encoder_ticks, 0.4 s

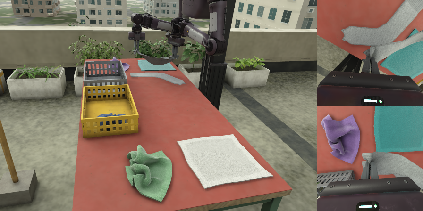R joints -7 1 -7 112 0 -106 101, 405 -181 954, -1 0 -100, -100 6 1, 3. L joints -2 18 -74 122 11 -104 91, 173 -36 950, 1 0 -100, 46 -89 0, 3. Torso joints 885. Base. Camera 721 1447 1391, -26 -85 -47, -96 27 5
1972,2058,1965,3327,2044,842,3200,3,2024,2257,1209,3432,2178,870,3079,3,885,0,0,2048

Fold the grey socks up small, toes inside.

1972,2058,1966,3327,2044,843,3200,0,2025,2255,1209,3431,2178,869,3078,0,885,0,0,2048
